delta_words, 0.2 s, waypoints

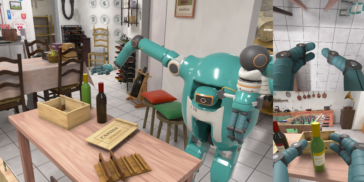R -262 377 1452, -55 7 -83, -83 1 55, 45, tips 0 -31 145, 12 31 147, -12 30 147. L 315 337 587, 0 100 0, 70 0 71, 13, tips 0 15 145, 12 -15 146, -12 -15 146. Base. Camera 1441, 1 33 95, 100 -3 0

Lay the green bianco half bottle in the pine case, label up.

R right 11 down 1 near 5 tipaway 0 close 1t500500500i500500500m500501500 L right 0 tipaway 0 open 1t500500500i500500501m500499501 B500500500
